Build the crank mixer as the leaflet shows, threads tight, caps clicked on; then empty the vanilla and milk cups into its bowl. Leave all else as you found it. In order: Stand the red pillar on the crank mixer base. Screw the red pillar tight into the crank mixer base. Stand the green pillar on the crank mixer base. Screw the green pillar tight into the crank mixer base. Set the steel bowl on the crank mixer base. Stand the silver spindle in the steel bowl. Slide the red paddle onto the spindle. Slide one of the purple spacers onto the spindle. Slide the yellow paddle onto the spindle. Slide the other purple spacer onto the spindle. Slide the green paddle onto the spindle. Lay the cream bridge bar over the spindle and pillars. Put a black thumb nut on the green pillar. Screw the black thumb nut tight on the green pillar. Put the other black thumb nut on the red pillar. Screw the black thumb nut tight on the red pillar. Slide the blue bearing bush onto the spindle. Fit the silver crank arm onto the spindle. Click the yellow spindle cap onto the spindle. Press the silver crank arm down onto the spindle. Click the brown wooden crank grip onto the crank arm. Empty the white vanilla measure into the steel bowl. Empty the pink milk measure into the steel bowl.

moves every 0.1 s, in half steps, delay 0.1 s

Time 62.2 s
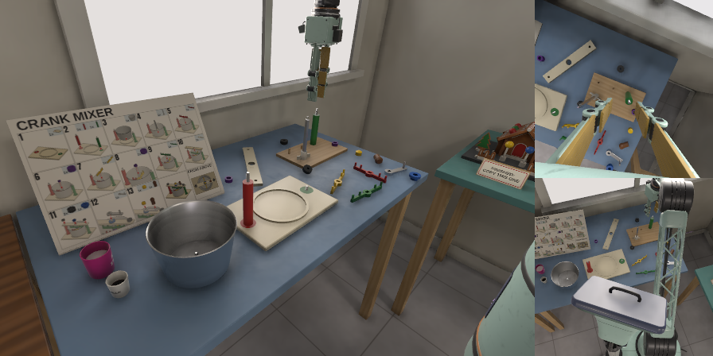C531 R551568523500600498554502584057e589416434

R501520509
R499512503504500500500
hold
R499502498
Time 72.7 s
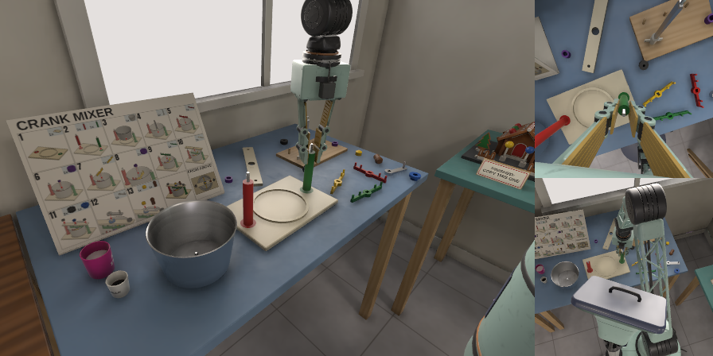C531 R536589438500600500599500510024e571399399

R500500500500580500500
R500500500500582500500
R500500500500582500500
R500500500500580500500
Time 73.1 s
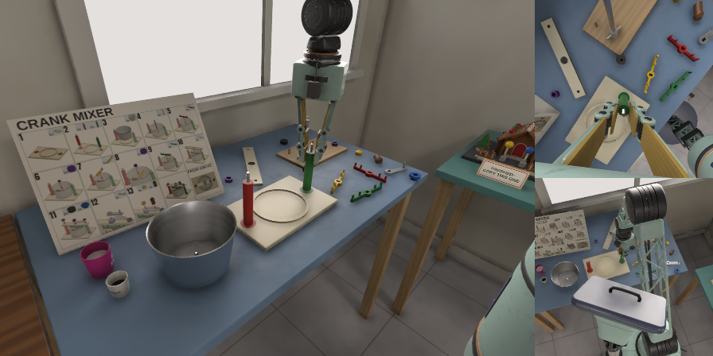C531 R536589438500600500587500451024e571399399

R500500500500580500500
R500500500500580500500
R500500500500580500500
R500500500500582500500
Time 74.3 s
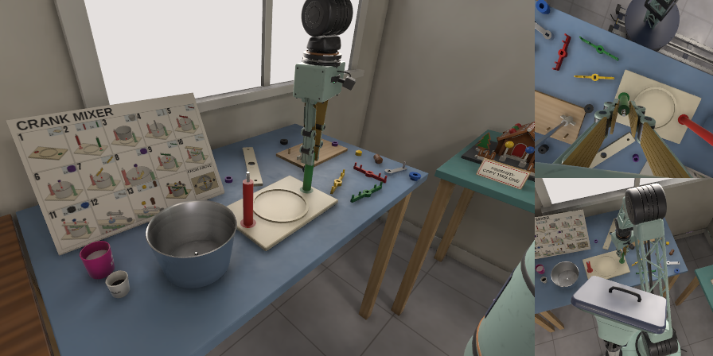C531 R536589438500600500439500420024e571399399

hold
R500500500500500500500
R500500500500502500511
hold
hold
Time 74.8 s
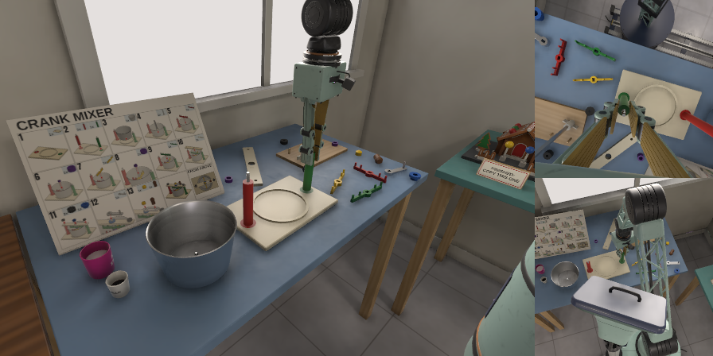C531 R536589438500600500438500422024e571399399

hold
R500500500500494500500
R500500500500466500500
R500500500500436500500
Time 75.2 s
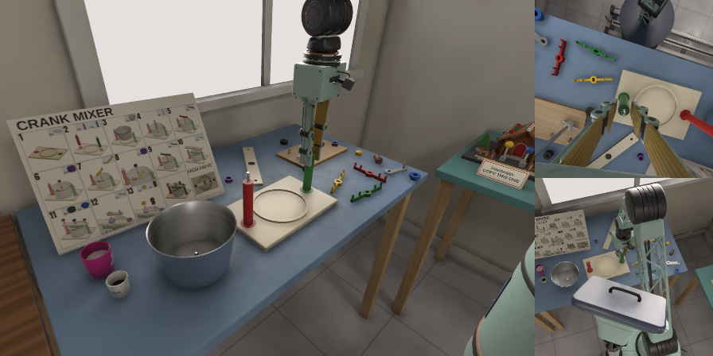C531 R536589438500600500439500421035e571399399

R500500500500420500500
R500500500500418500500
R500500500500418500500
R500500500500418500500
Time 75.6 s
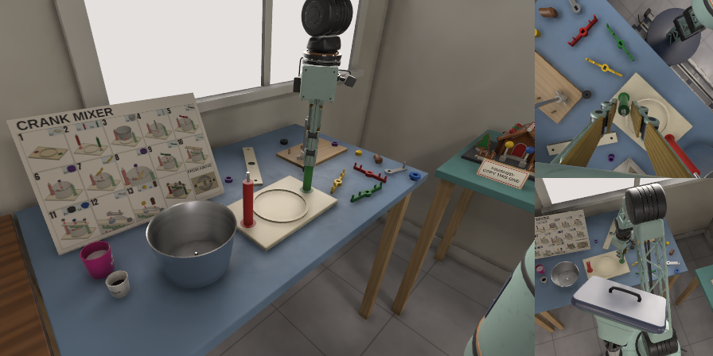C531 R536589438500600500496500400035e571399399

R500500500500420500500
R500500500500420500500
R500500500500420500500
R500500500500420500500
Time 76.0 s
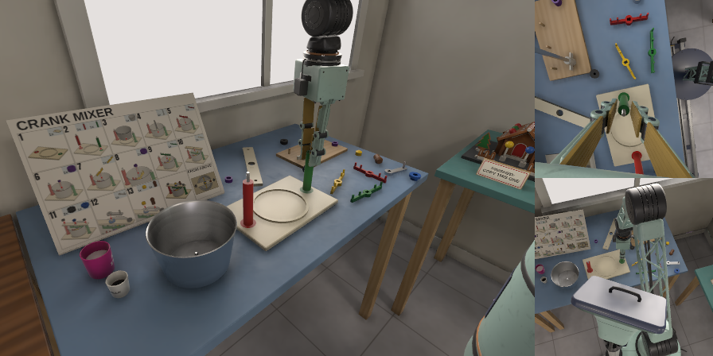C531 R536589438500600500554500416035e571399399

R500500500500420500500
R500500500500418500500
R500500500500418500500
R500500500500420500500
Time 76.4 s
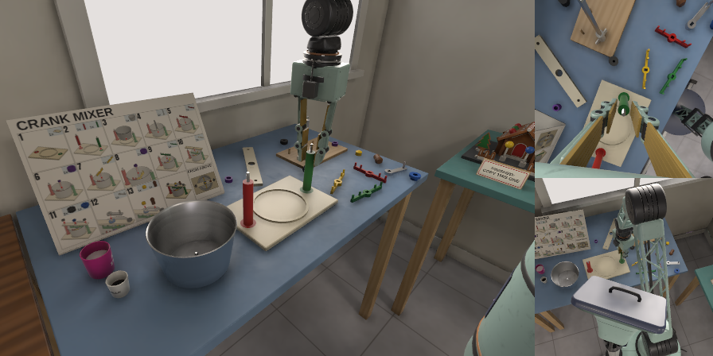C531 R536589438500600500589500454035e571399399

R498500501500420500500
R498500501500420500500
R500500500500418500500
R502500499500418500500
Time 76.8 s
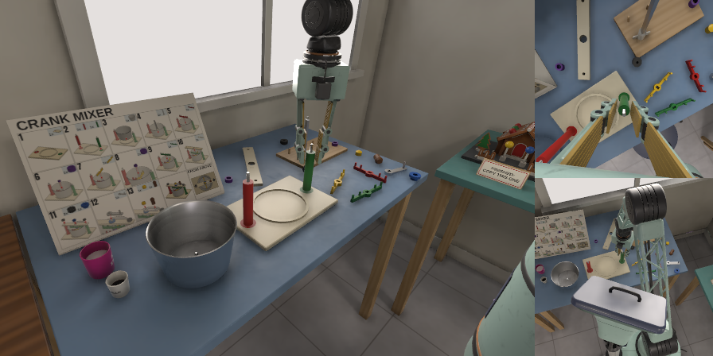C531 R536589438500600500598500521035e571399399

R500500500500420500500
R500500500500420500500
R500500500500418500500
R500500500500418500500
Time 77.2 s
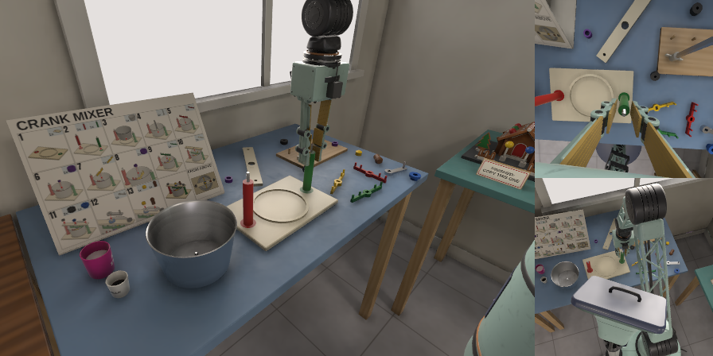C531 R536589438500600500569500573035e571399399

R500500500500420500500
R500500500500420500500
R500500500500420500500
R500500500500420500500
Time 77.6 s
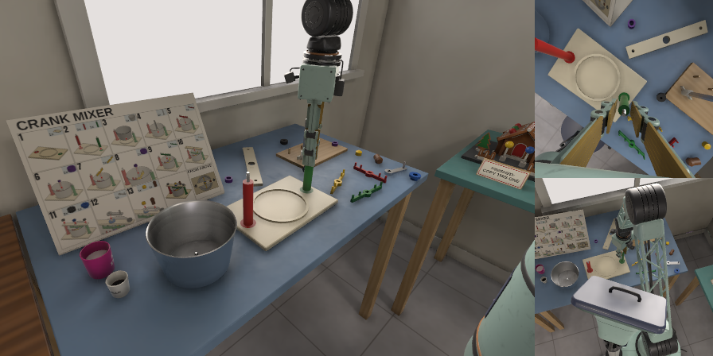C531 R536589438500600500515500599035e571399399

R500500500500418500500
R500500500500418500500
R500500500500420500500
R500500500500420500500
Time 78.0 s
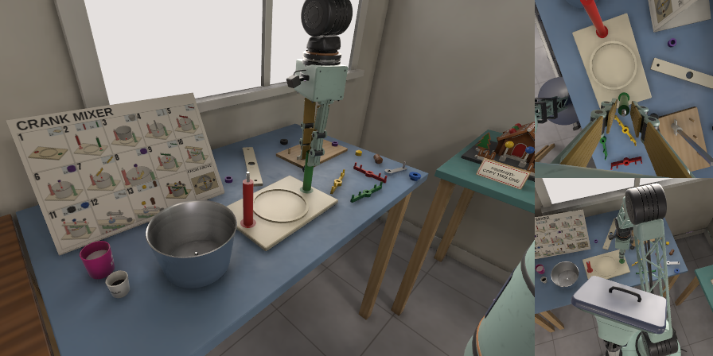C531 R536589438500600499455501589035e571399399

R500500500500420500500
R500500500500420500500
R500500500500420500500
R500500500501420502500
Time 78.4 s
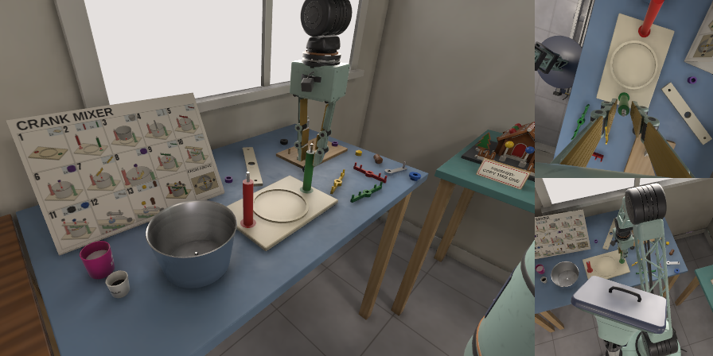C531 R536589438500600499416501555035e571399399

R500500500501418502500
R500500500500418500500
R500500500500420500500
R500500500500420500500
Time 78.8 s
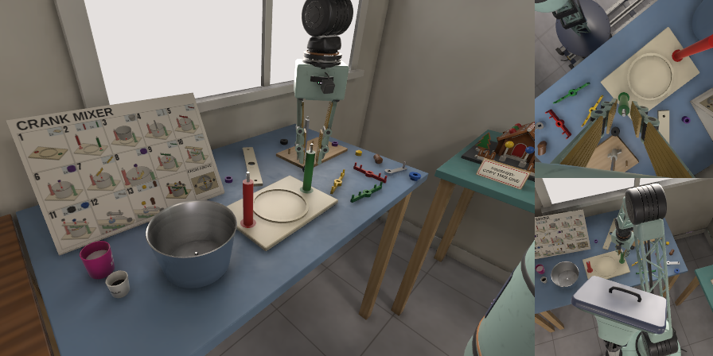C531 R536589438500600500401500489035e571399399

R500500500500424500500
R500500500500452500500
hold
hold
